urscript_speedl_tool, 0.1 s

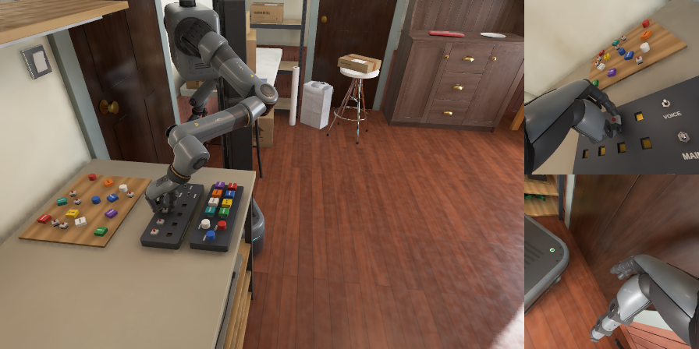R -395 900 1676, 23 97 8, -90 25 -35, 96, tips 17 -13 122, 29 106 123, 6 107 125, -18 107 121. L -287 623 694, -1 100 -1, 99 1 17, 4, tips 17 -31 124, 25 -59 125, 6 -45 63, -14 -43 56. Base. Camera 1468, 0 58 82, 100 -1 0

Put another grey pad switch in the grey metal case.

speedl(in_tool([0.000, 0.000, 0.000, 0.00, 0.00, 0.00]), a=5) # right
rq_move(0) # right
set_thumb([0.000, 0.000, 0.000]) # right
set_index([0.000, 0.000, 0.000]) # right
set_middle([0.000, 0.000, 0.000]) # right
set_ring([0.000, 0.000, 0.000]) # right
speedl(in_tool([0.000, 0.000, 0.000, 0.00, 0.00, 0.00]), a=5) # left
rq_move(247) # left
set_thumb([-0.005, 0.031, 0.005]) # left
set_index([0.000, -0.031, 0.006]) # left
set_middle([0.000, 0.000, 0.000]) # left
set_ring([0.000, 0.000, 0.000]) # left
set_base([0.000, 0.000, 0.00])
